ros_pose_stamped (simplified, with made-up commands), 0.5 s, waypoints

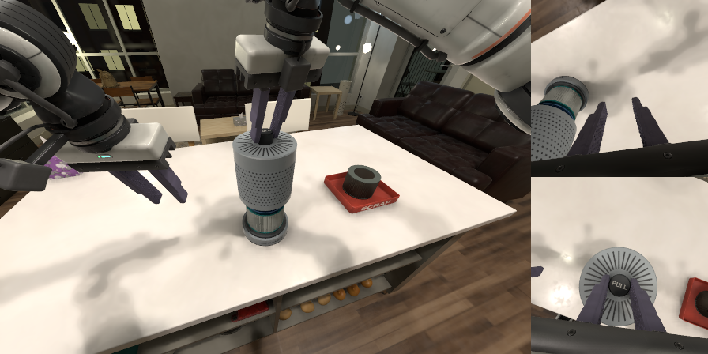R 507 -38 317, 33 15 -93, 41 -91 0, 35. L 434 167 220, 30 -6 -95, 9 100 -4, 44. Base. Head -5 38. Camera 156 -8 475, 78 -7 -62, -9 -100 0
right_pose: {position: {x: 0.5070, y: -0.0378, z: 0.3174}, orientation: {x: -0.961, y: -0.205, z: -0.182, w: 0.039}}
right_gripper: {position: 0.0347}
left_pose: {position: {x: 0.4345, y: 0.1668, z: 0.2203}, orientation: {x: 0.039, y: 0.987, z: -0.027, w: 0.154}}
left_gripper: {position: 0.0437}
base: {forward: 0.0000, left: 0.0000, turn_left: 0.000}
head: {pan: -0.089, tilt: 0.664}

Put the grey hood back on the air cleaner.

right_pose: {position: {x: 0.5060, y: -0.0385, z: 0.2249}, orientation: {x: -0.961, y: -0.205, z: -0.181, w: 0.039}}
right_gripper: {position: 0.0247}
left_pose: {position: {x: 0.4344, y: 0.1668, z: 0.2203}, orientation: {x: 0.039, y: 0.987, z: -0.027, w: 0.154}}
